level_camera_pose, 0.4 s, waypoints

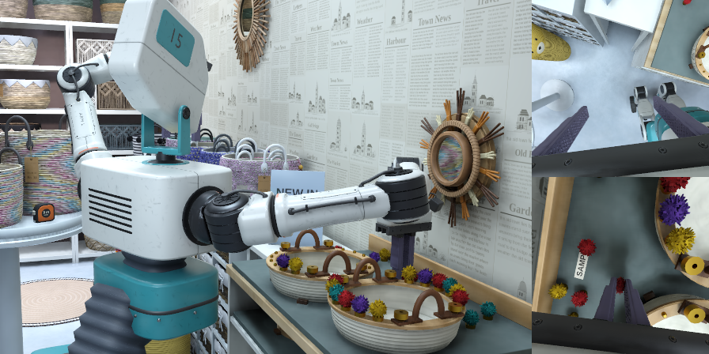R 324 424 1304, 0 100 0, -88 0 -48, 15. L -237 118 1625, 0 100 0, 70 0 -71, 128. Base. Camera 1274, 0 14 99, 100 -2 0
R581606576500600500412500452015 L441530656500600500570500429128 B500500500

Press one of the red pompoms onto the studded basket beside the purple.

R566586576500600500411500455000
